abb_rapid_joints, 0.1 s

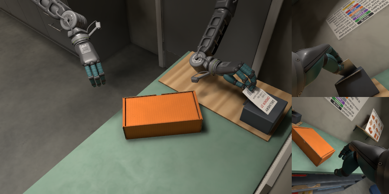R joints 46 50 -82 105 10 -31 59, 531 -118 985, 24 15 -96, 83 48 28, 45, tips 15 17 124, 21 76 125, 4 77 125, -13 77 122. L joints 5 25 -37 71 -80 -85 118, 514 419 945, 54 73 -42, -27 -33 -91, 0, tips 15 -41 124, 21 -52 125, 4 -52 125, -13 -48 121. Torso joints 544. Base. Camera 1167 186 1608, -66 -15 -74, -13 99 -8
T_ROB_R: MoveAbsJ [46.4,50.5,-82.0,105.4,10.1,-30.9,59.2], vmax, fine, tool0;
T_ROB_R: g_MoveTo 44.9;
T_ROB_R: Set_thumb [14.7,16.7,124.2];
T_ROB_R: Set_index [21.3,76.3,125.2];
T_ROB_R: Set_middle [3.6,76.8,125.2];
T_ROB_R: Set_ring [-12.7,77.3,121.8];
T_ROB_L: MoveAbsJ [5.3,24.9,-36.9,71.1,-80.2,-85.3,118.4], vmax, fine, tool0;
T_ROB_L: g_MoveTo 0.0;
T_ROB_L: Set_thumb [15.3,-41.5,123.6];
T_ROB_L: Set_index [20.9,-52.3,125.1];
T_ROB_L: Set_middle [4.1,-52.3,125.4];
T_ROB_L: Set_ring [-12.6,-48.3,121.1];
Set_torso [544.2];
Set_base [0.0,0.0,0.0];

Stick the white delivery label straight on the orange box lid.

T_ROB_R: Set_thumb [14.8,16.7,124.2];
T_ROB_R: Set_index [21.3,76.2,125.2];
T_ROB_R: Set_middle [4.1,76.5,125.5];
T_ROB_R: Set_ring [-12.7,77.5,121.8];
T_ROB_L: MoveAbsJ [3.8,27.5,-35.5,78.1,-79.2,-85.3,114.1], vmax, fine, tool0;
T_ROB_L: Set_thumb [16.4,-52.7,119.3];
T_ROB_L: Set_index [20.3,-44.9,122.2];
T_ROB_L: Set_middle [4.3,-48.2,123.3];
T_ROB_L: Set_ring [-12.1,-47.2,120.5];
Set_base [0.1,0.1,0.0];
